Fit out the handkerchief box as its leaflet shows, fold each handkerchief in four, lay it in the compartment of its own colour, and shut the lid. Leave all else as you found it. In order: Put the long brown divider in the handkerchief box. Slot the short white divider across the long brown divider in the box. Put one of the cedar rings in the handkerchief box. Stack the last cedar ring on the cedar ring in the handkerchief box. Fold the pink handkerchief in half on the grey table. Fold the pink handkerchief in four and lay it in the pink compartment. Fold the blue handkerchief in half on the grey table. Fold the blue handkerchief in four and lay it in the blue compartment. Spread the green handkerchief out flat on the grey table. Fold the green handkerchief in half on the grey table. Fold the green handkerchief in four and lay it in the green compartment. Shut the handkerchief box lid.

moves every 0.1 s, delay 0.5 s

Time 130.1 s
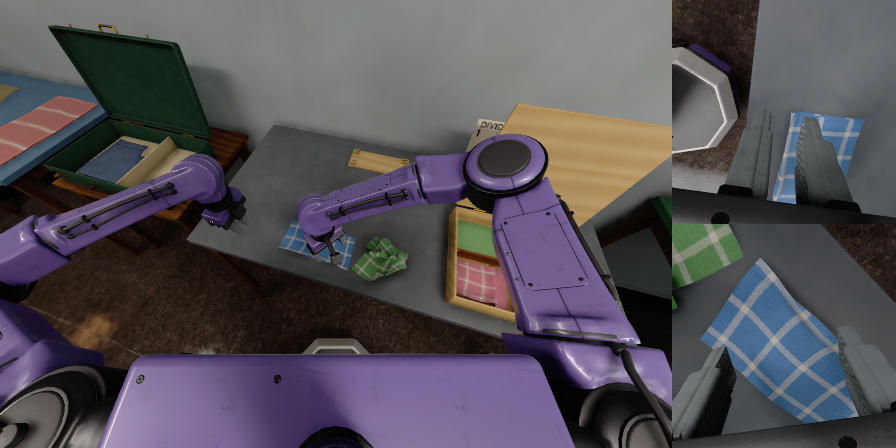C557 R501654331512599508415514449077e567558312 L438633338502600506532494595021e380572274 E500557

R488501519500529506500
R492501513500520504500
R495500507500511502500
hold
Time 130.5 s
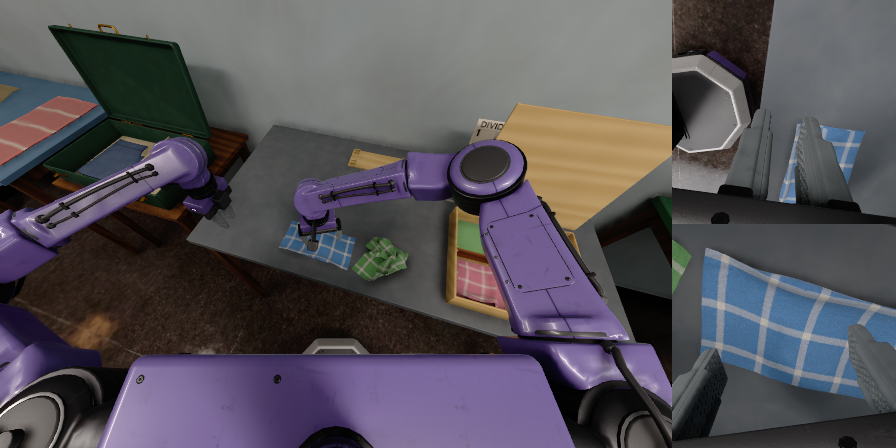C557 R496654339507600502400507494091e562560312 L432628339501600500532499595021e379571273 E500557

hold
hold
R500510500500500500483
R500522500500500500460
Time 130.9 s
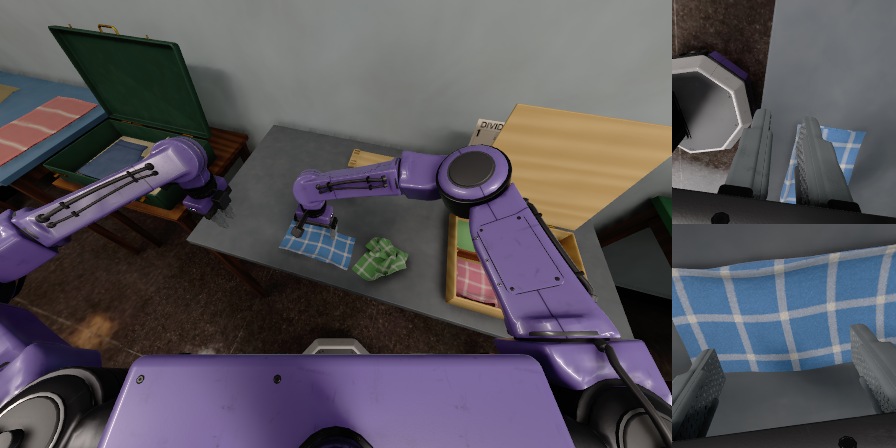C557 R492655345501600500404501528094e559562312 L432628339500600500532500595021e379571273 E500557

R500536500500500500460e495524500
R500544501501501500486e493531499
R500545500e491532499
R500539500
